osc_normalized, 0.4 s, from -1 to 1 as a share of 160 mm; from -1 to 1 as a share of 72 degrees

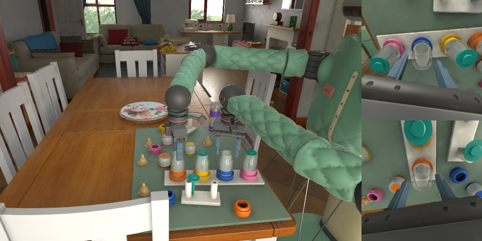R 811 61 903, -1 0 -100, 1 100 0, 58. L 633 89 905, 0 0 -100, 90 -44 0, 58. Base. Camera 958 870 1393, -17 -90 -40, -98 19 1

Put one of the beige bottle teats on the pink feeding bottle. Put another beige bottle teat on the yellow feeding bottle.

[0.076, -0.255, 0.147, 0.004, -0.006, -0.109, 0.16, -0.015, -0.327, 0.108, 0.000, 0.000, 0.000, 0.24, 0.000, 0.000, 0.000]
